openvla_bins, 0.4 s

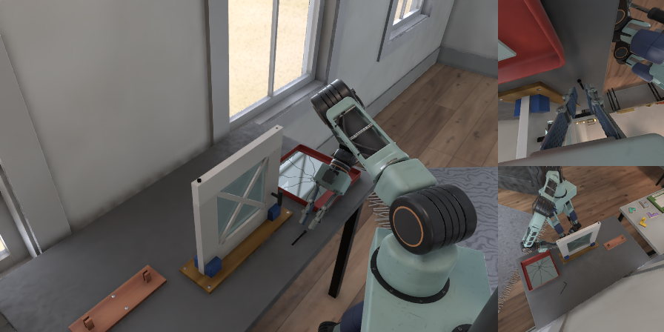R 188 172 1249, -51 86 -7, 76 41 -50, 20. Base. Camera 934, 2 -79 -61

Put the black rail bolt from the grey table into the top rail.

125 134 129 128 128 128 38 128 128 128
